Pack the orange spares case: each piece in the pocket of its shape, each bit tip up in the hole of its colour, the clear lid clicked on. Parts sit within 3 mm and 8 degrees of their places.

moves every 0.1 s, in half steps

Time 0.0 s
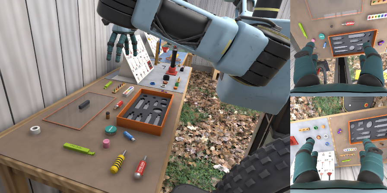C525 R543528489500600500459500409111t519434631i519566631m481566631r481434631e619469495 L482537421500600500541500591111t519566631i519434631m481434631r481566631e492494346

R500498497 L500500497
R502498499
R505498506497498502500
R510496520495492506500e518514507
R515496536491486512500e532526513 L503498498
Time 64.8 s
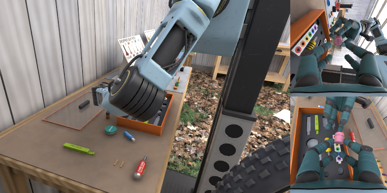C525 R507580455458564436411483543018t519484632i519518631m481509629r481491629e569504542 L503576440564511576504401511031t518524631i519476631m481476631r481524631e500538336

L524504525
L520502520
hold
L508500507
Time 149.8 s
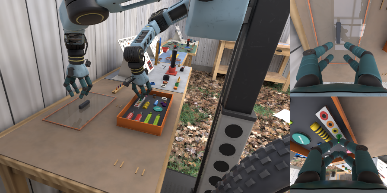C525 R506591454525594524430500572001t519492631i519509632m481507631r481493631e520508504 L436583426500600500596500471025t518521631i519479631m481479631r481521631e468495365

hold
hold
R502504499 L504508509
R502508499i500497499 L508518517
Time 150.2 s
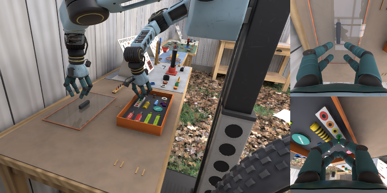C525 R506591454525594524430500572001t519492631i519509632m481507631r481493631e520508504 L436584427500600500596500471025t518521631i519479631m481479631r481521631e468495365

R502510499t500501500i500499500 L511532532
R501510502t500499500i500501500m500501500r500499500 L515540539
Rt500496500i500503500m500504500r500496500 L513540538
Rt500494500i500505500m500506500r500494500 L512536529
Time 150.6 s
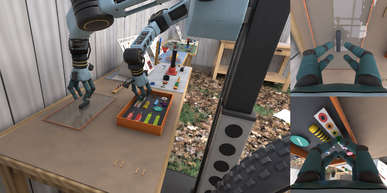C525 R506593454525594524430500572005t519489632i519511632m481509631r481491631e520509503 L437590432501600500596499471025t518521631i519479631m481479631r481521631e469499372

Ri500505499
R502496499i500503499 L505512506
R502486499m500502500 L504504502501500502500
R502470499t500500499
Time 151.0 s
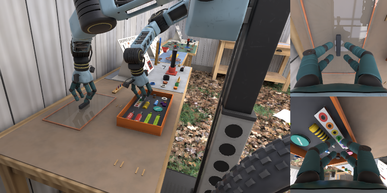C525 R506592454525594524430500572013t519485632i519514631m481513631r481487631e520509503 L438592434500600500596500471025t518521631i519479631m481479631r481521631e470501374

R498456507
R489446516
R477454535
R460468556
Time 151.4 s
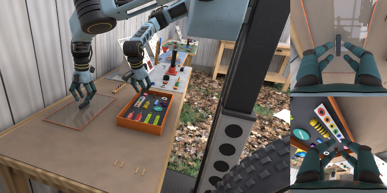C525 R503585456525594524430500572012t519486631i519514631m481514631r481487631e520505507 L438592434500600500596500471025t518521631i519479631m481479631r481521631e470501374

R442484579500502500500
R428492597
R418500610
R412504619
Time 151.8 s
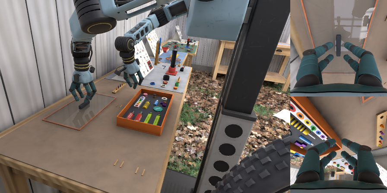C525 R492584471526594523431501572012t519486631i519514631m481514631r481487631e521501512 L438592434500600500596500471025t518521631i519479631m481479631r481521631e470501374

R411514621
R412522619
R419528612
R427530598
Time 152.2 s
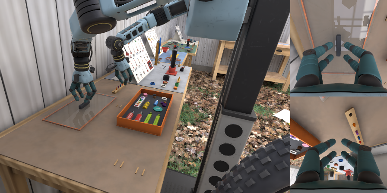C525 R479587489526594523431501573012t519486631i519514631m481514631r481487631e521500513 L438592434500600500596500471025t518521631i519479631m481479631r481521631e470501374

R444526578502500503500
R460522556
R479514531
hold
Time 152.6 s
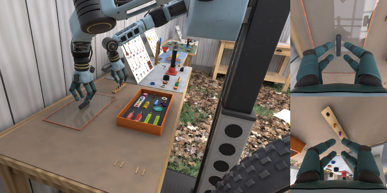C525 R472591497526594523431500573012t519486631i519514631m481514631r481487631e520501510 L438592434500600500596500471025t518521631i519479631m481479631r481521631e470501374

R498502504500500503500
R501500502
hold
hold
